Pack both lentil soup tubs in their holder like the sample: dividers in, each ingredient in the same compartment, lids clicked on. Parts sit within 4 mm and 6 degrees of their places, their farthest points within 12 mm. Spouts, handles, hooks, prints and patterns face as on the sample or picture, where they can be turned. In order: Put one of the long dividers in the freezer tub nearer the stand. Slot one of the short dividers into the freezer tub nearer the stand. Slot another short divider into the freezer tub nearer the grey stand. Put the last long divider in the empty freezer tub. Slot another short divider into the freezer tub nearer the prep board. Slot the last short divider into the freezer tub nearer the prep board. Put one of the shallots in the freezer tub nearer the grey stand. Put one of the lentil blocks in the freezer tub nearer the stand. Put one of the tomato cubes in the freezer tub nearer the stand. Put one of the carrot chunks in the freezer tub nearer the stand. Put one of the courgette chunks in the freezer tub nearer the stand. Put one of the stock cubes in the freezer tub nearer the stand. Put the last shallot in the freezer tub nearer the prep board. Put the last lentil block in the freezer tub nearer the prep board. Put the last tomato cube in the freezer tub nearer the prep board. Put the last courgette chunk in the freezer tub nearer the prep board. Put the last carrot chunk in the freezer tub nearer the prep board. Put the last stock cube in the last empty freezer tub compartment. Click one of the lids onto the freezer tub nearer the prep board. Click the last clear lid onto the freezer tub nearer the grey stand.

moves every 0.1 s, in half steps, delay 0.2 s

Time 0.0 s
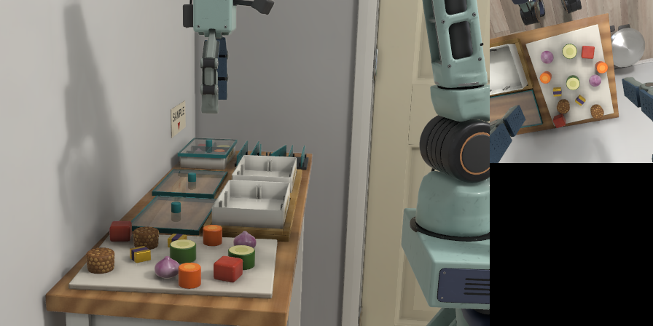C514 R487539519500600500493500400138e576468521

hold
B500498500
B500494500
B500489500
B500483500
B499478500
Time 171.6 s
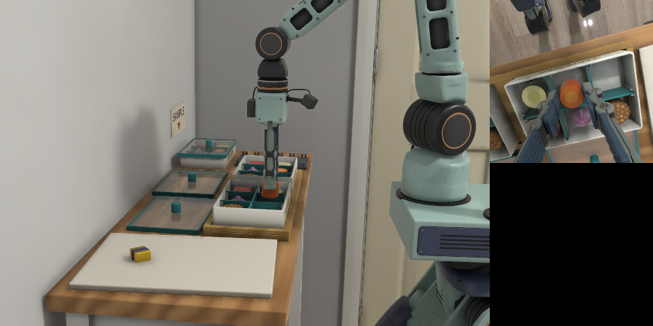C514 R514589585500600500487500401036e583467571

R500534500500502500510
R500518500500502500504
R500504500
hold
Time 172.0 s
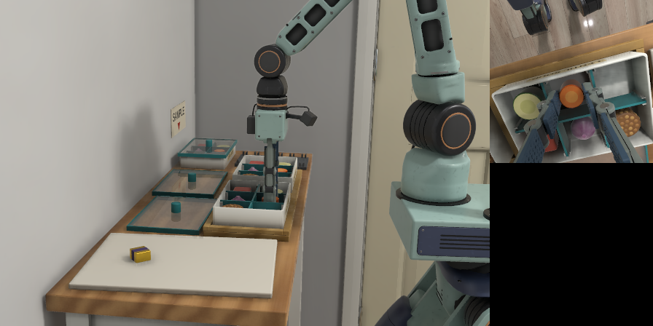C514 R514596585501600500486500401041e579468569

hold
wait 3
R500492500
R500482500
R500468500
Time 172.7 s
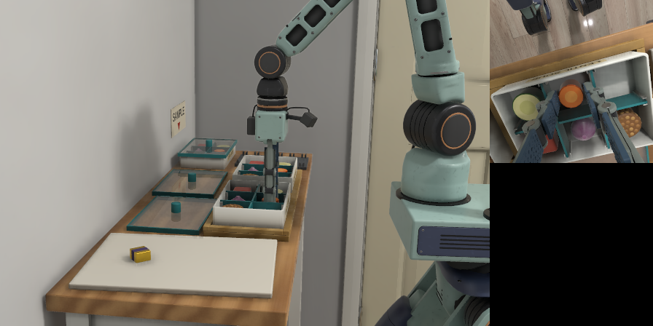C514 R514596585500600500486500401040e579468569

R495456494
R472456471500510500500
R446464443500522500500
R430482425500528500500e454510460
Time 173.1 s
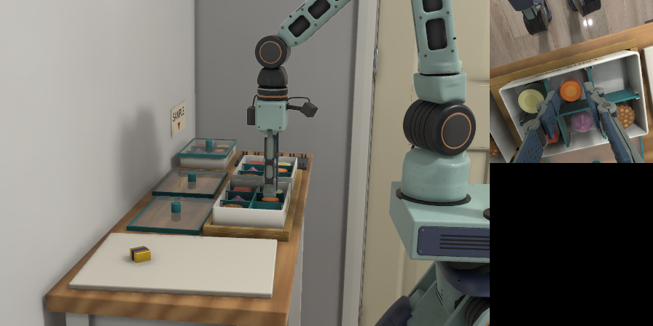C514 R514590584500600500486500401040e583467571

R426498420500532500500
R425506419500532500500
R425508419500532500500
R423506420498532501500
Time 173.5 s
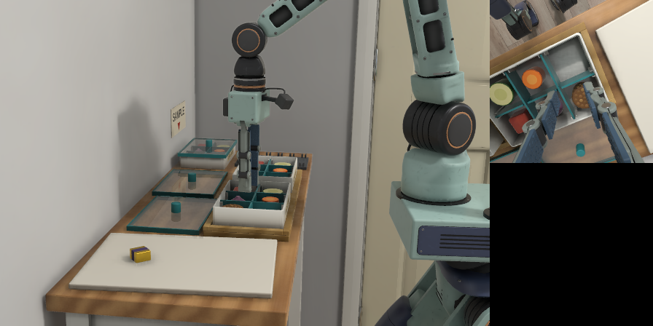C514 R500585570500600501467501406040e575469563

R425506419498532501500
R423506420500532503500
R425506422500530503500
R425506419498532501500
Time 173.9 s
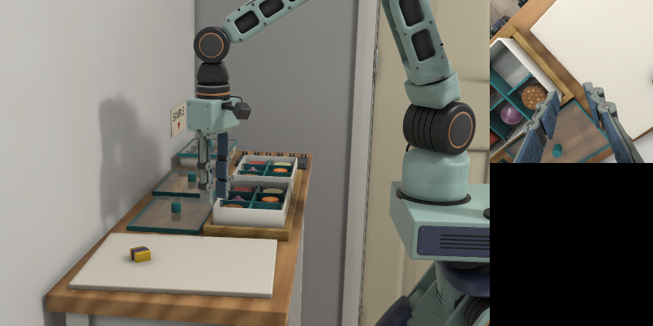C514 R483586552501600500445501417040e561476552

R425506419498532501500
R426508420498530501500
R431508427500528503500
R449512446500522503500
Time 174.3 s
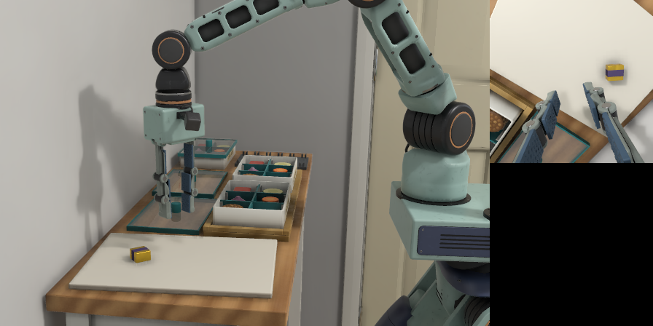C514 R465587531501600500424501435040e545491538

R467514467498514501500
R485510487
hold
hold
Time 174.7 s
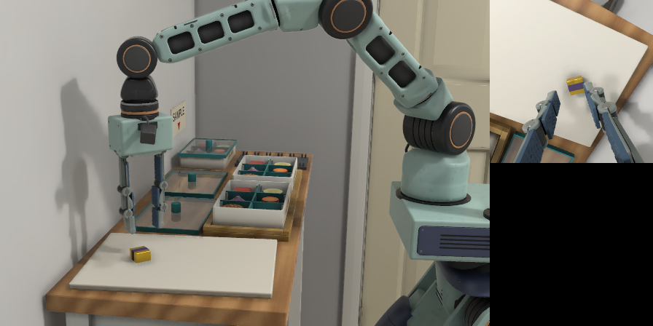C514 R455590521501600501416501446040e539499534

hold
R498510501
R497520502
R496534505e494514489
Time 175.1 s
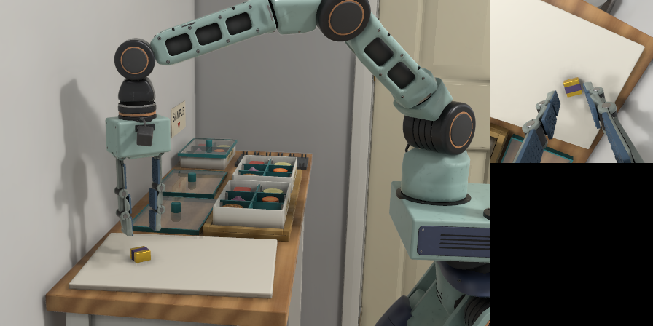C514 R455590521500600500416500446040e539499534

R496542505e493516488
R498542501e492514493
R498532501
R500516500
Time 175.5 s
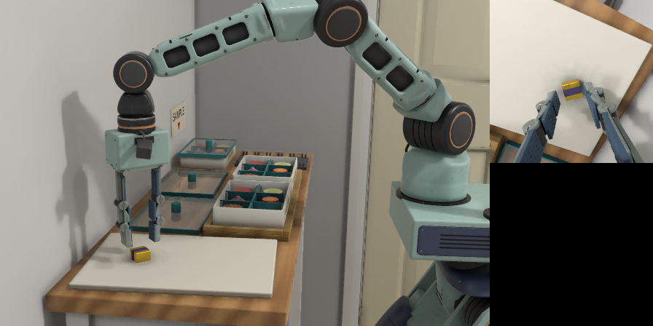C514 R454597522500600500416500446040e537502533

hold
hold
R500498500500500500484
hold
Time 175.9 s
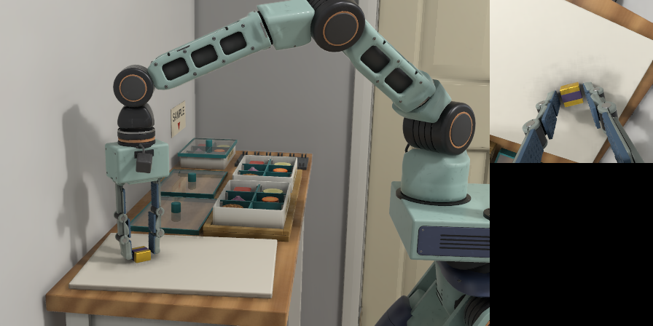C514 R454602522500600500416500446040e536503532

hold
hold
hold
hold
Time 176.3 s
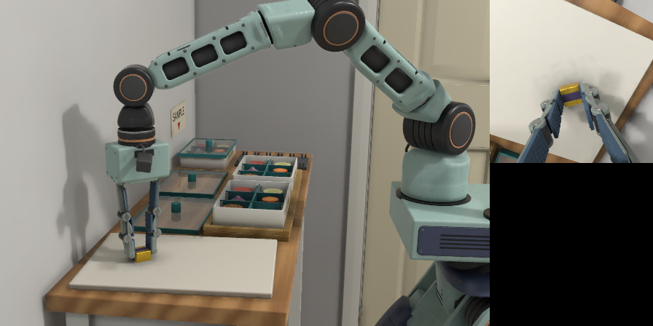C514 R454601522500600500416500446027e537503532

R500472500500500500495
R501442502
R513420510500494500500
R527418522500488500500
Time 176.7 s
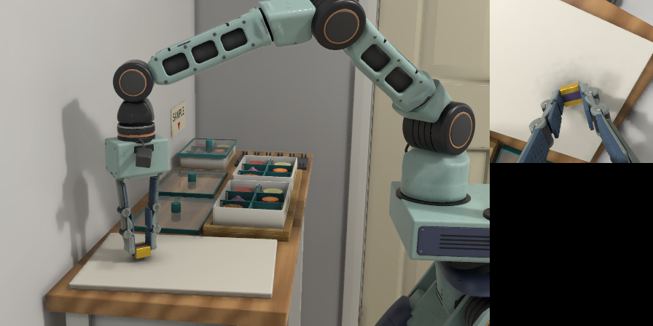C514 R454597522500600500416500446027e537503533

R550442539500478500500
R570474555502470499500
R579494560502466499500
R580500562502466499500
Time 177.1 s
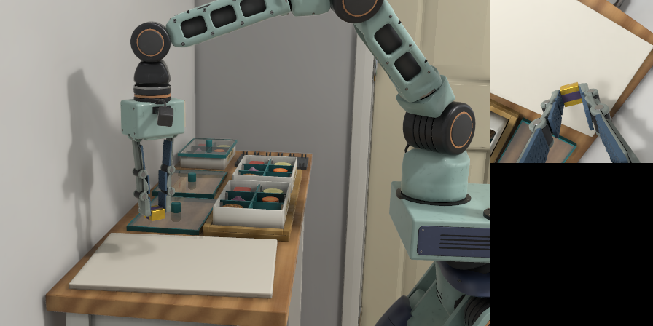C514 R462583528499600500423499436027e545492537

R579504563500466497500
R579504563500466497500
R579502563502466499500
R580502562502466499500
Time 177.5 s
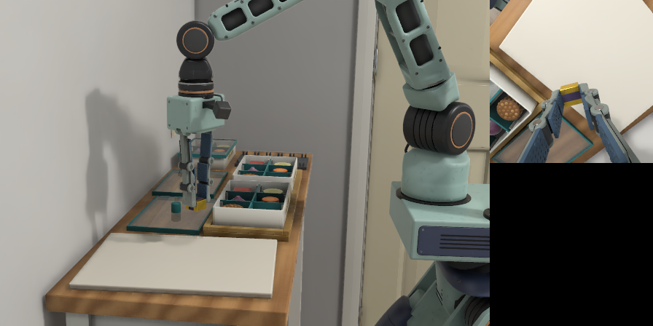C514 R480583542500600500443500418027e559479547

R580504562502466499500
R579504563502466499500
R575504561500466497500
R570506555500470497500
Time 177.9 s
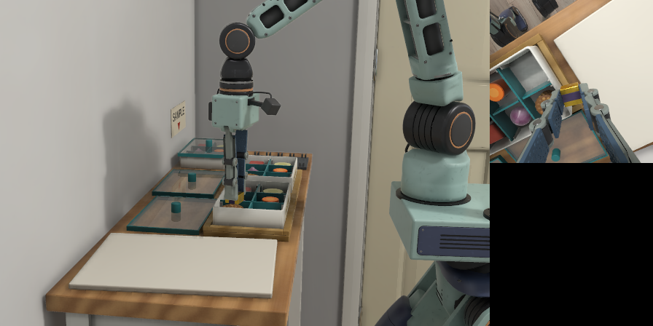C514 R498584556499600500466500406027e572471559

R552510541502478499500
R531514524502488499500
R513510510502494499500
hold
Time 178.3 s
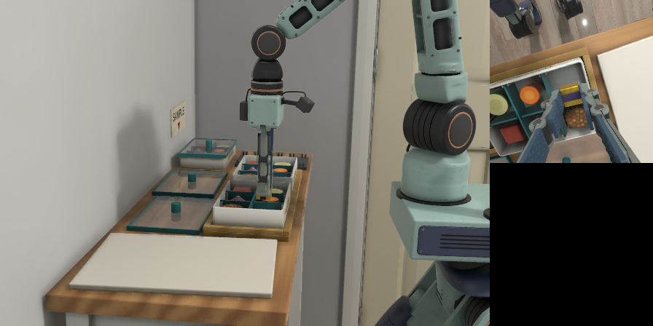C514 R511586567500600500486500401027e584467568

hold
hold
R497514500
R498530501
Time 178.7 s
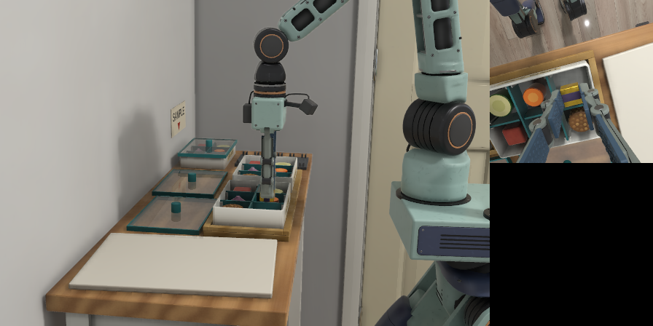C514 R512587567500600501487501401027e584467569

R498540501
R500542500
R500540500
R500534500498500501510
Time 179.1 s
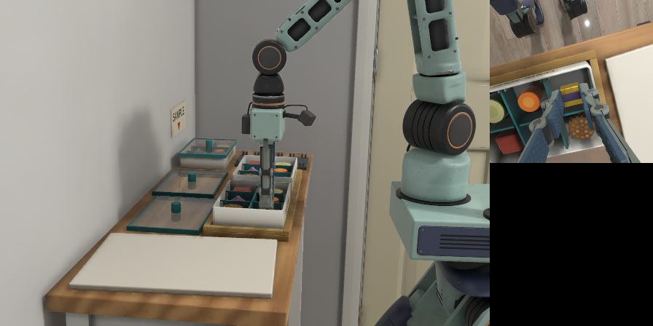C514 R511593567500600501487501401027e580468566

R500520500498500501504
R500506500500500500500
hold
hold
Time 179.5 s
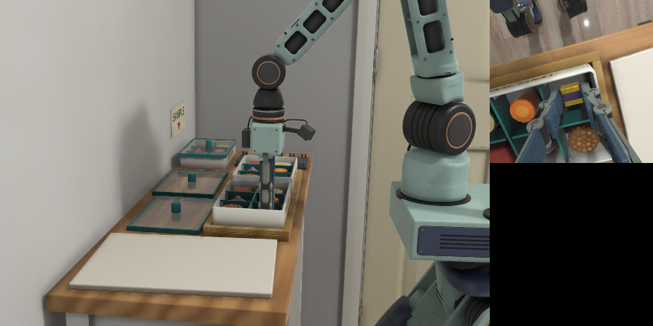C514 R511599567500600500487500401031e576469564

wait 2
R500490500
R500478500
R500460500
R494446502
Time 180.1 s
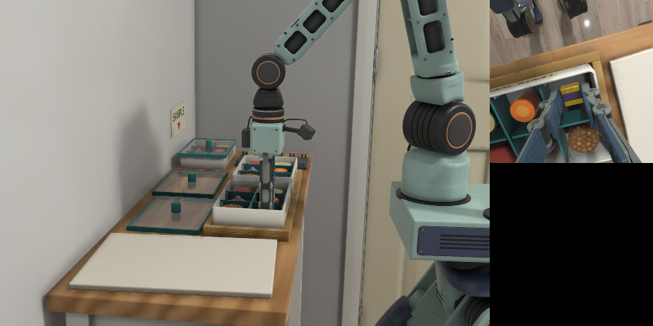C514 R511599567500600500487500401031e576469564

R471446515
R444460528
R422482537e441516472
R414498543500502500500
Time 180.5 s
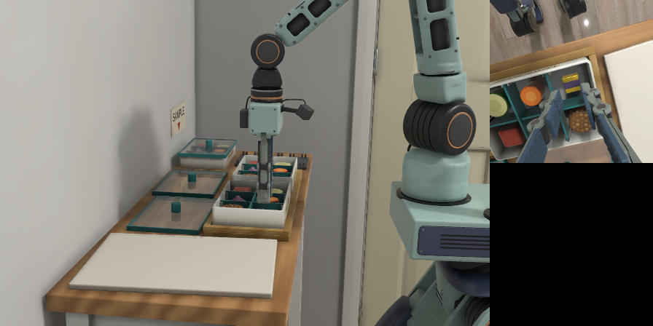C514 R509588569500600500487500401031e581468567

R412506543
R413506544
R413506544
R413506544
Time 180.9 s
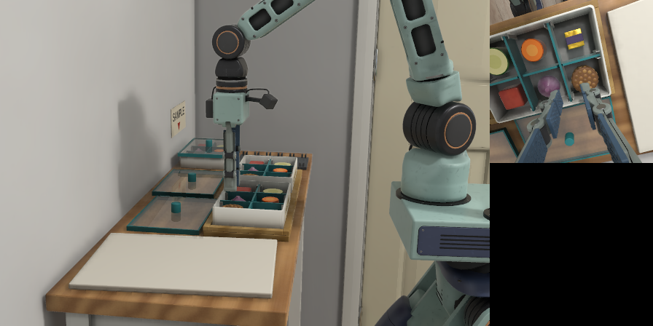C514 R491586578501600500486500401031e565473562

R414508543500502503500
R424510538
R448512527
R471514515
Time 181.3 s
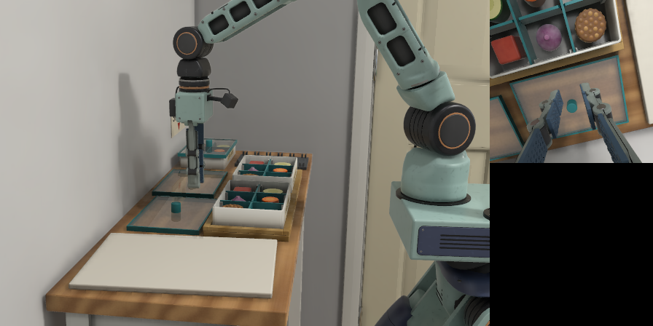C514 R470588588501600500485500401031e544484563

R488508504
R497502502
hold
hold
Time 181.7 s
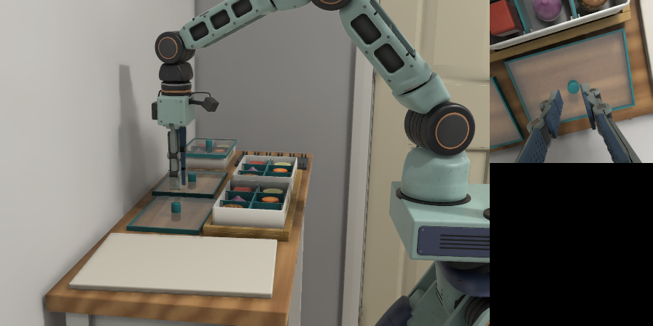C514 R464590591500600500485500401031e540487564

R499514498
R496530498
R496546498
R498550497
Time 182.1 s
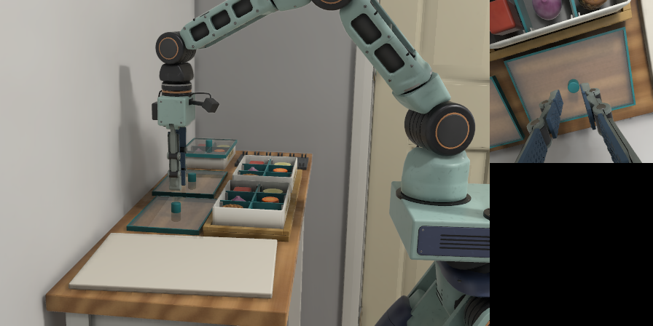C514 R464591591500600500485500401031e540487564

R499546498e481518492
R500534500
R500518500
hold
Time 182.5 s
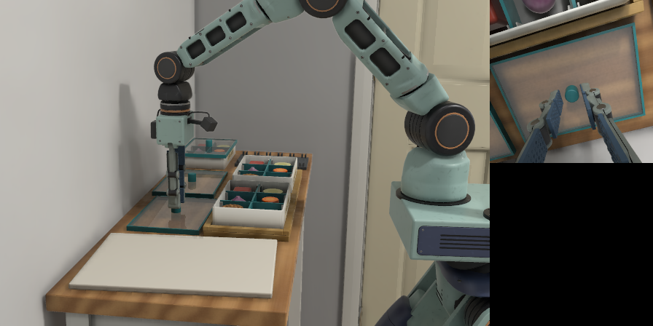C514 R463601591500600500485500401031e536491563

hold
R500500500500500500469
hold
hold
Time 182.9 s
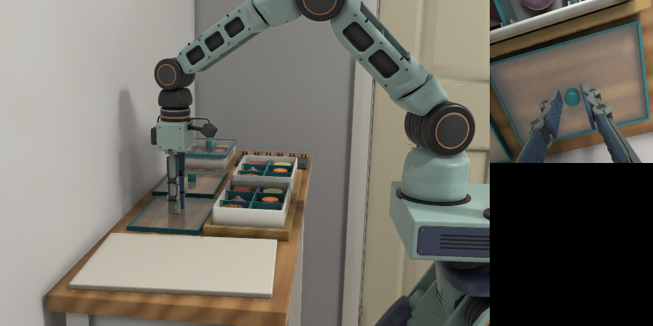C514 R463604591500600500485500401031e535492563

hold
hold
hold
hold
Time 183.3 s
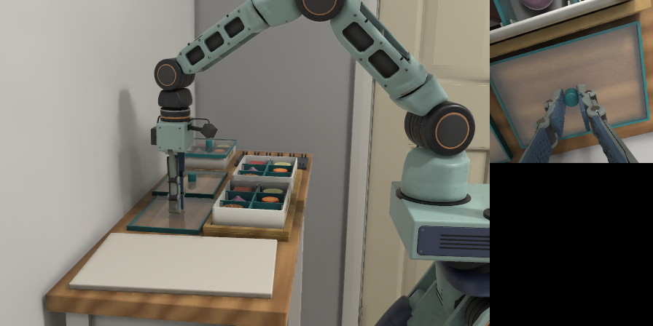C514 R463604591500600500485500401020e535492563

hold
R500482500
R500460500
R500428500
R504410499
R534424494
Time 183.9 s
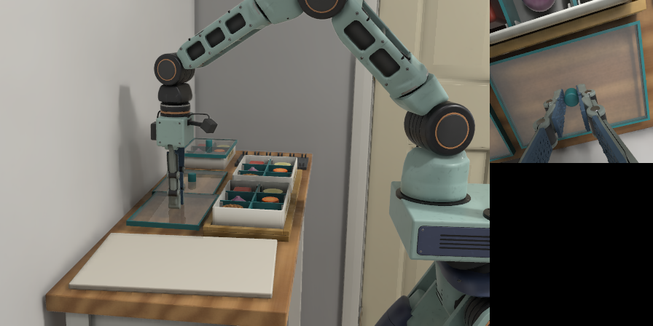C514 R463598591500600500485500401020e538489563

R565452490
R587480489
R594498488500498497500
R595506490
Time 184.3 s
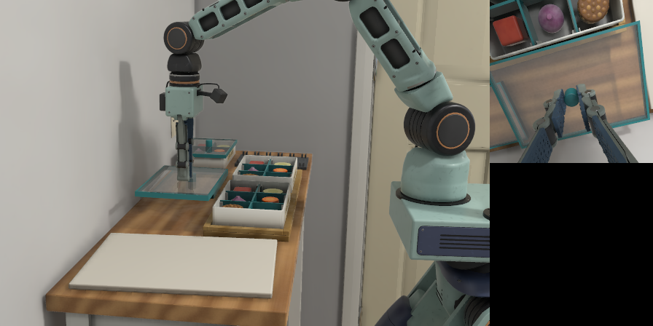C514 R473583590499600500485500401020e552479563

R594506488
R591506488
R583506489
R561506494499498498500
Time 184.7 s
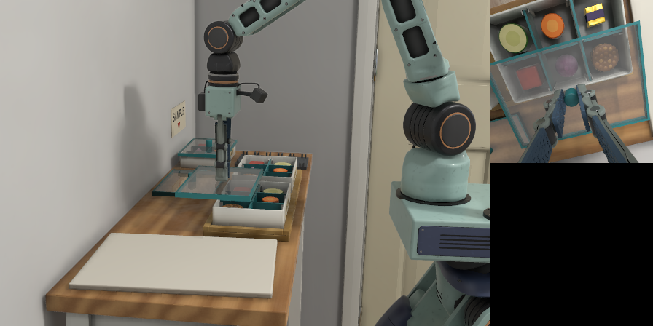C514 R491585587499600500486500401020e565473565

R538508496
R516506498
R504500499502500499500
R500498500
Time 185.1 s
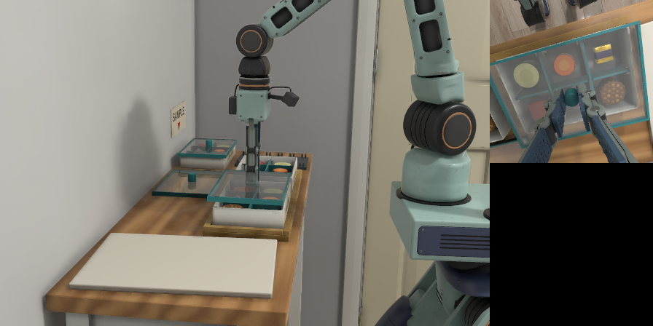C514 R505586586499600500487500401020e577469568

hold
R500502500
R500508500
R500514500
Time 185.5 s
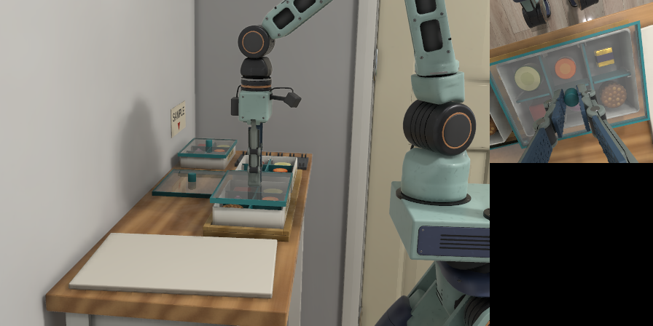C514 R505586586500600500487500401020e577469568

R498518501
R500518500
R500518500
R500518500
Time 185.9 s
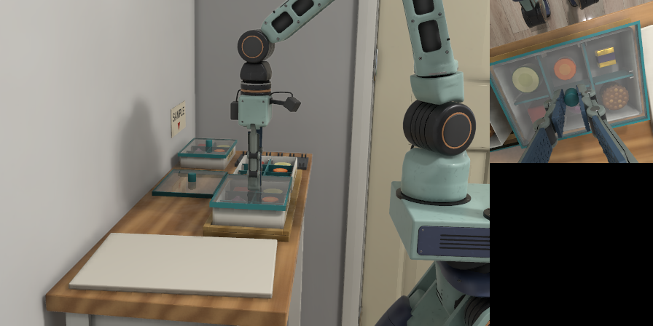C514 R505589586500600500487500401020e575469568

R500524500
R500530500
R500530500
hold
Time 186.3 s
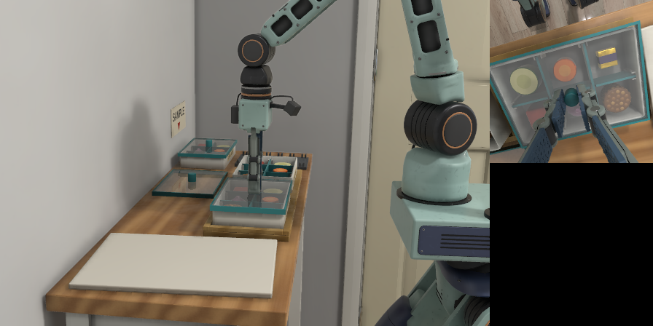C514 R505591586500600500487500401020e574469567

hold
R500520500
R500510500
R500500500
R500490500
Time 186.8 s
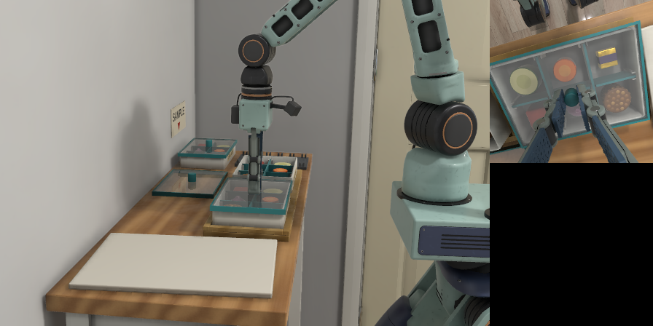C514 R505591586499600500487500401020e574469567

R500488500
hold
hold
hold
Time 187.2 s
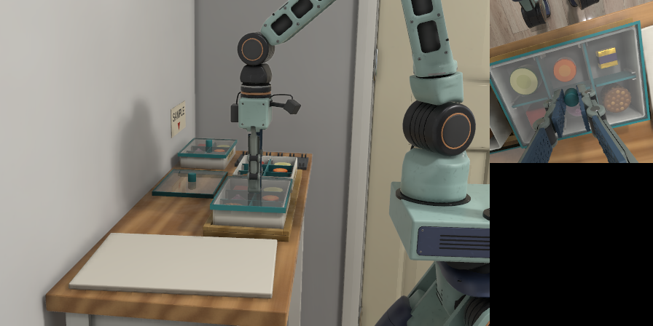C514 R505590586500600500487500401020e575469568

hold
R499502498
R497506500500502500510
R497504500
hold
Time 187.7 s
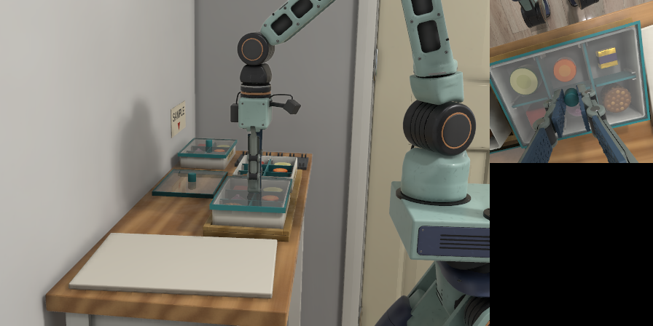C514 R505590586500600500487500401020e575469568

hold
hold
hold
R500478500
R496456505
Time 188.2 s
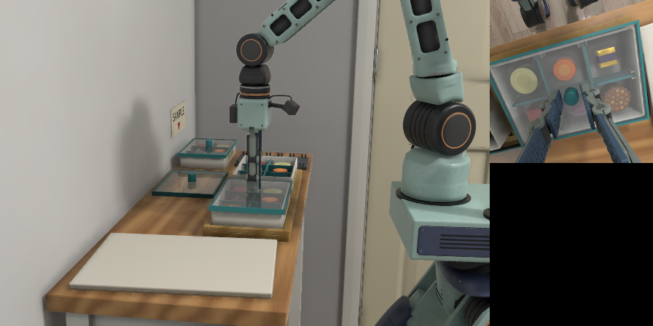C514 R505590586500600500486500401030e574469567

R484456532500498500503
R468470563e469508496
R454490581
R450504586
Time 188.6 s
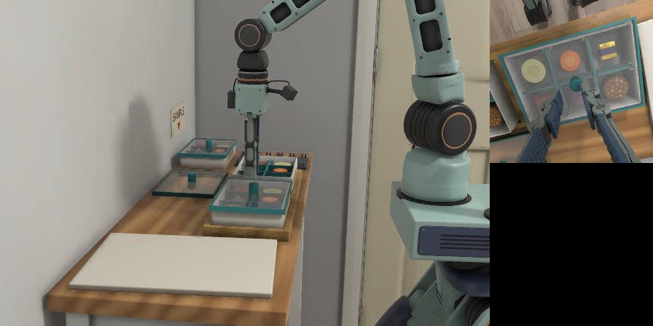C514 R503582590500600500487500401032e577469569

R453510589
R453510589
R451510588
R451510588
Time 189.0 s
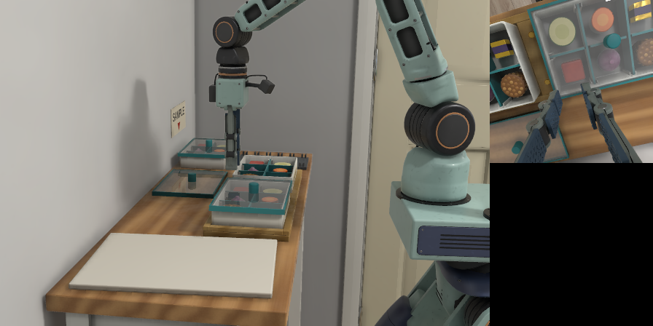C514 R492583610501600500487500401033e562474569

R451510588
R453510589
R453510589
R451510588500502503500
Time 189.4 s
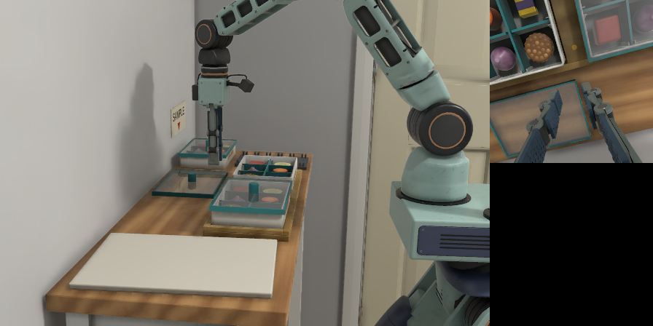C514 R481585629501600500487500401033e546482576

R455512585
R458514580
R469516554e470546536
R482514532
